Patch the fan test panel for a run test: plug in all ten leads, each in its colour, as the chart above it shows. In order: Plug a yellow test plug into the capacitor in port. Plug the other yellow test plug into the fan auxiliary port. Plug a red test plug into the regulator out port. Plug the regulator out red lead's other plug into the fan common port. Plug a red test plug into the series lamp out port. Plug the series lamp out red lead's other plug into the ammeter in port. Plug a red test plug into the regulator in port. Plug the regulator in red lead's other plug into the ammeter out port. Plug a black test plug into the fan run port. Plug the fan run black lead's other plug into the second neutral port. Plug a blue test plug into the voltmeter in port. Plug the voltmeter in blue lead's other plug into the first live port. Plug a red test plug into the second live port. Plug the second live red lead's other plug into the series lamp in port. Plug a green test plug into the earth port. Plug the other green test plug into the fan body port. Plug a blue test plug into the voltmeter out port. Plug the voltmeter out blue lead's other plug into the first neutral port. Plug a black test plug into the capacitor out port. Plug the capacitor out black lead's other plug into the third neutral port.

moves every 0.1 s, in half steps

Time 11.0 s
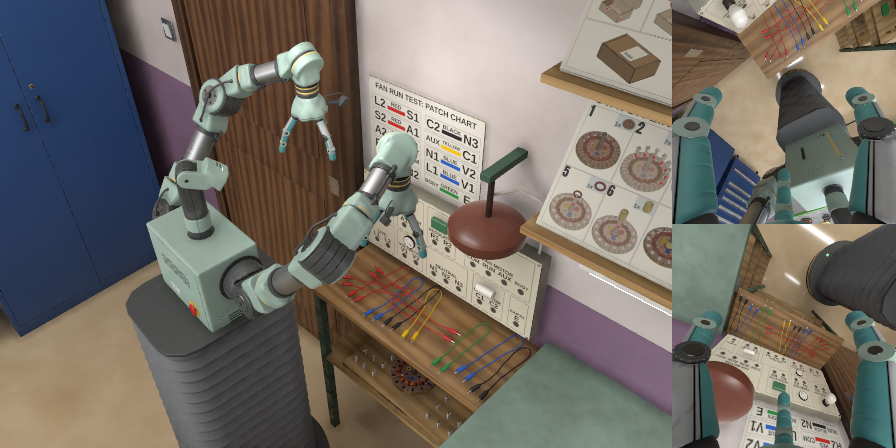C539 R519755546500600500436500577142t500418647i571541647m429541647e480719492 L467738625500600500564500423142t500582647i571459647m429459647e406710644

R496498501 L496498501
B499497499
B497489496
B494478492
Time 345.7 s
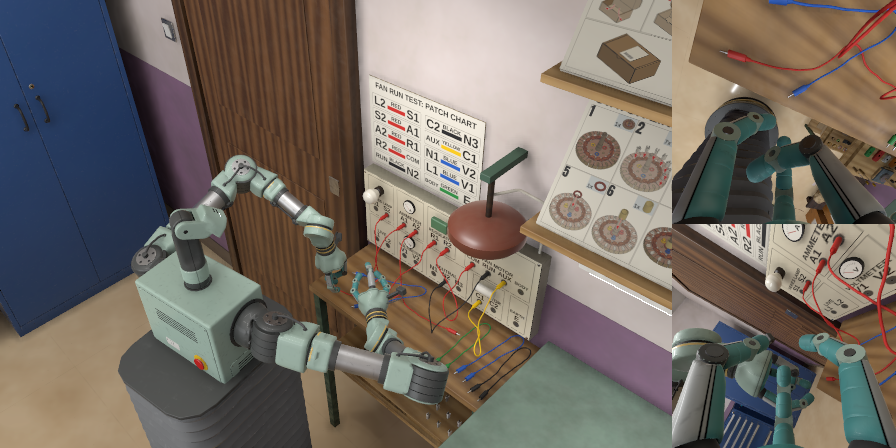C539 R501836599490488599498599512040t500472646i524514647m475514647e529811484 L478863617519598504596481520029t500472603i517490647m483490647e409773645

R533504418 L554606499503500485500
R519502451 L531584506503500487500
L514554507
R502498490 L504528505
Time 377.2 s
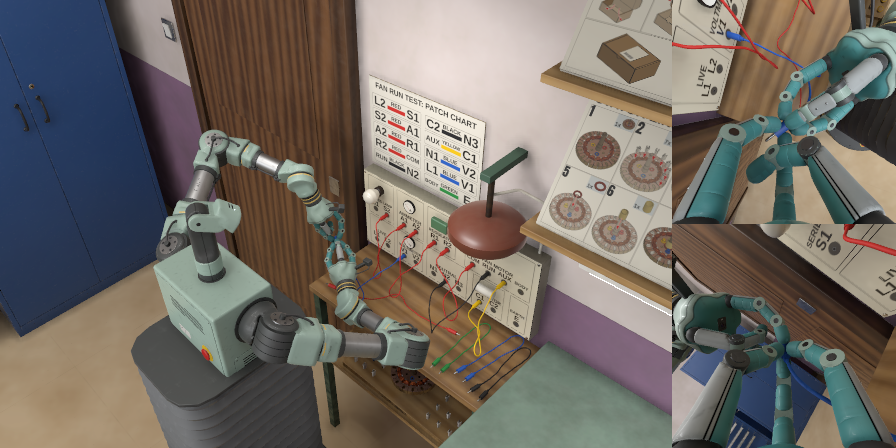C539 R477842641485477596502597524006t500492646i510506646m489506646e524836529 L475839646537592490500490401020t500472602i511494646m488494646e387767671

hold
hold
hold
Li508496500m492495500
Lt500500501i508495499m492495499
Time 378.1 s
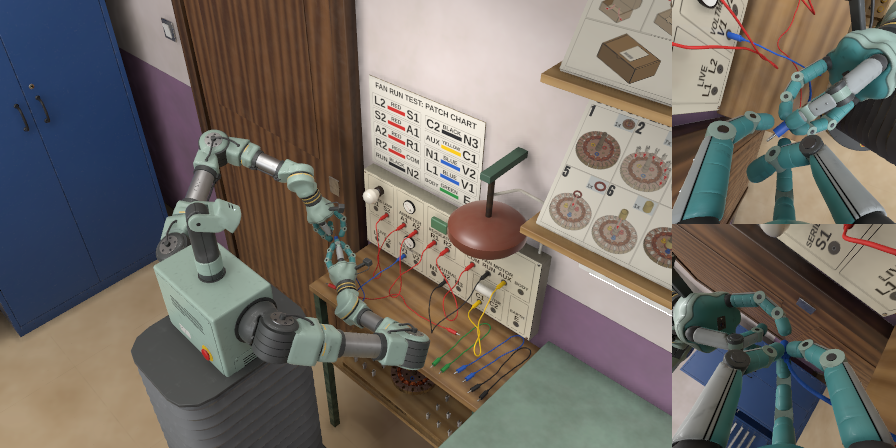C539 R477842641485477596502597524006t500492646i510506646m489506646e524837529 L475839646537592490500490401031t500472602i518490645m481490646e387767671

hold
hold
hold
L498486504i499500500
R499496498498500501500 L495474512500498500500
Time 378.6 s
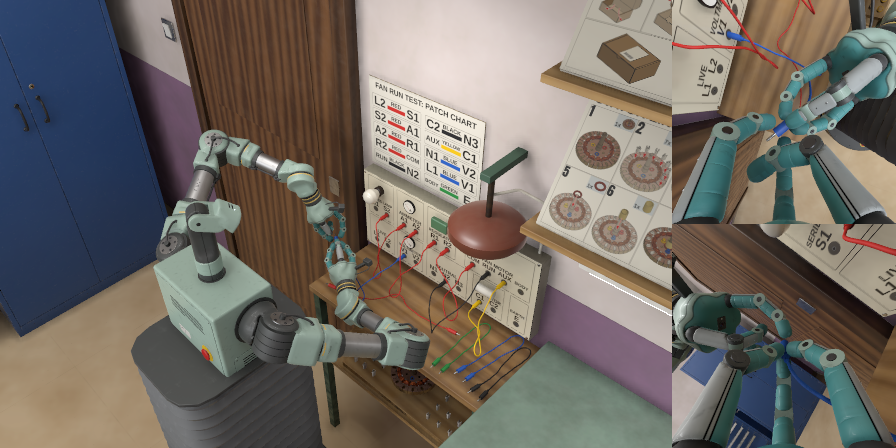C539 R477842641485477596502597524006t500492646i510506646m489506646e524837529 L475838646537592490500490401029t500472602i517490647m483490646e387767671

R499500498491508505500 L485460526502494499500
R497504500479516509500 L474454537502488499500
R494514502469532513500t500516491m520489487 L462460539504482499500
R492524506459542513500 L453472537507474502500
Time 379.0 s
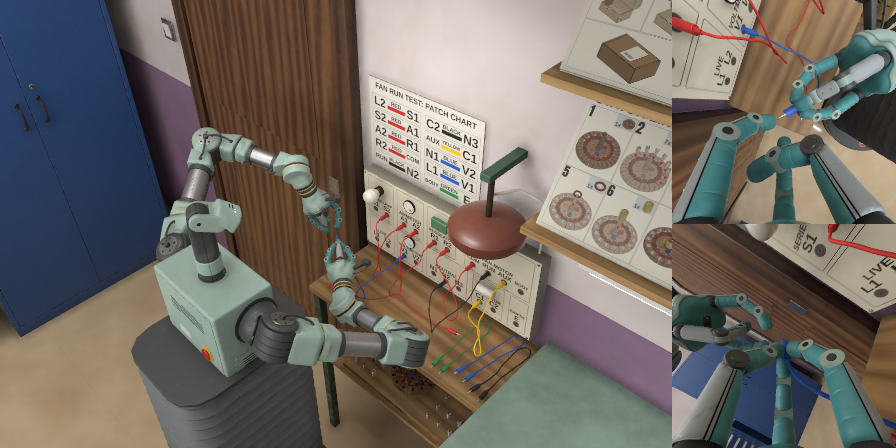C539 R477843642494485599499599515006t500492646i510506646m489506646e524836530 L471832651538592493506491401029t500472602i517490647m483491646e382764671

R489536509455554511500e463526565 L446484535507468505500
R489550512451566510500t500518489i476485483m523488484e432558585 L438492535508462506500
R486560511454578504500t500520488i474484481m525486482e393596597 L431496536508456509500
R485568513463586502500t500522486i471482477m527485479e353626599 L425500539507452512500
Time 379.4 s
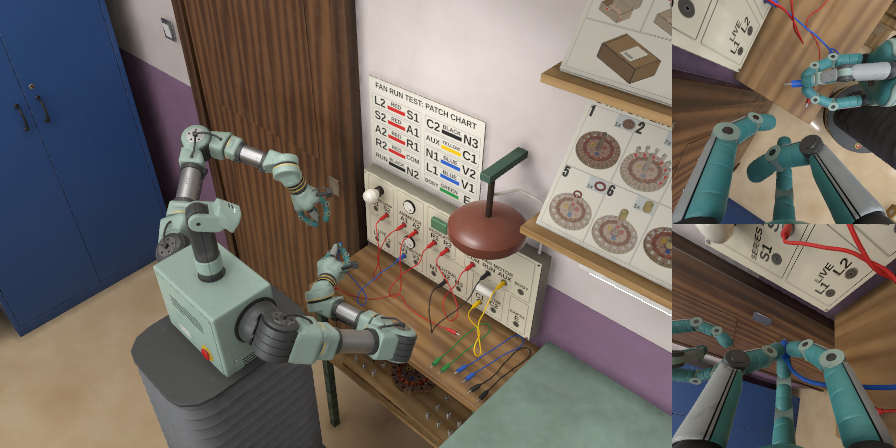C539 R477851644527508596495600493005t500492646i510506646m489506646e516843540 L462831657535594504525495403029t500472602i517490647m483491646e375762671

R486568514476588496500 L425500539508450516500
R495566519492584494500 L424500540507450521500
R508558525504574492500 L425502539505450525500
R528546537512558493500 L425500539501448530500
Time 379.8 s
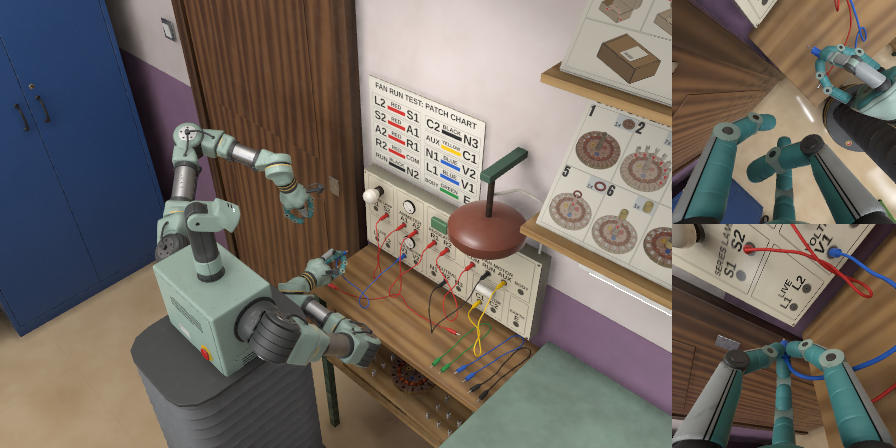C539 R477861647563511576494599490005t500492646i510506646m489506646e492861552 L450832664523596514549501413029t500472602i517490647m483491646e370759670

R548536549513540494500 L428500539500448534500
R564524561512522495500t500521487i473484479m526486480 L428500539499448537500e513490494
R573518566t500520488i475485482m523487484 L430500537499448540500e519496497
R577512568t500518490i477487484m521488486 L430500537500450541500e521506503
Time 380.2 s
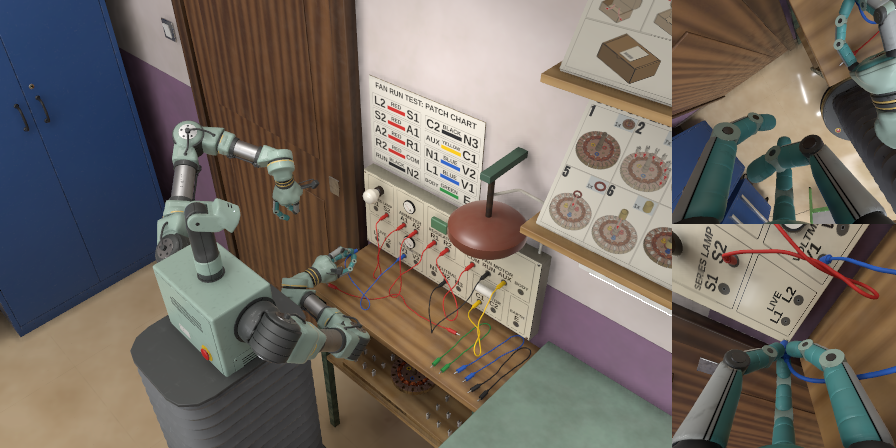C539 R487865656573506568496600496005t500492646i510506647m489506646e484861559 L439833670501599517569511429029t500472602i516490647m483491646e371756668

R570510562t500520488i475485482m523487484 L437500534501454538500e525508502
R556506549t500522486i472484479m526485481 L449500527501462533500e525508502
R541504534t500523485i471483477m527485479 L464500517502472524500e523506502
Rt500519489i476485483m522487485 L478498508
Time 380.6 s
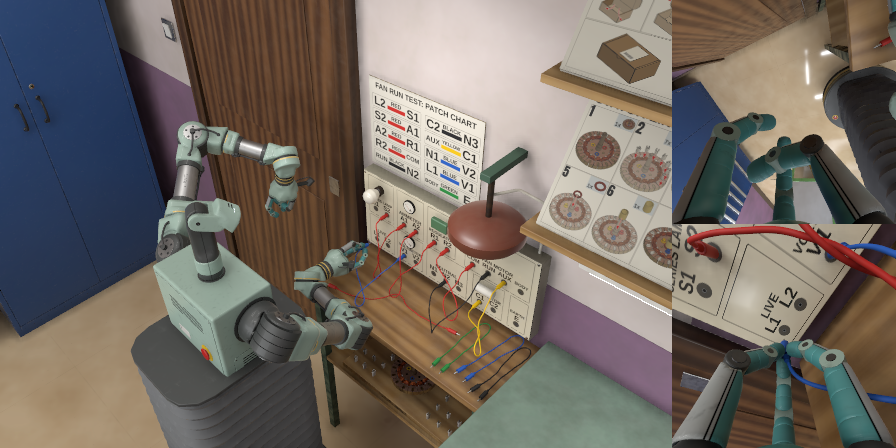C539 R495867664573505568496600497005t500492646i510506647m489506646e487855563 L431833674482597515579524443029t500472602i516490647m483491646e373757669

R512498508t500516490i479487485m519489487
hold
hold
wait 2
R504498502500502500500
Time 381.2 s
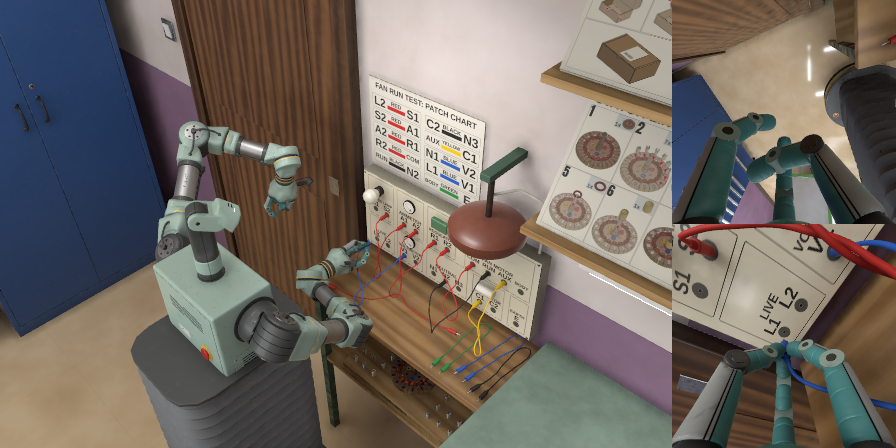C539 R496867665573506568496600497005t500492646i510506647m489506646e487854564 L430833675479597515579525445029t500472602i516490647m483491646e374757669

R511500507502506499500
R517500514502508499500
R521500519502508499500
R522498521
